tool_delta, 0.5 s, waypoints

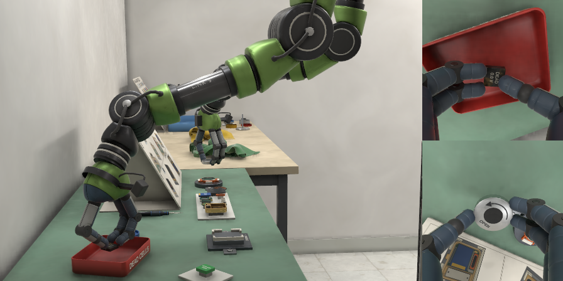R -11 295 1609, 1 100 -1, 64 -1 -77, 39, tips 0 -29 145, 12 27 146, -12 27 147. L -184 325 925, 0 100 0, -59 0 -81, 12, tips 0 15 129, 12 -14 130, -12 -14 131. Base. Camera 356, 0 15 99, 100 2 0

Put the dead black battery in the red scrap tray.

R500500500500500500486t500507499i500494499m500494499 L501501523500499501488t500495498i500503498m500503498 B500500500
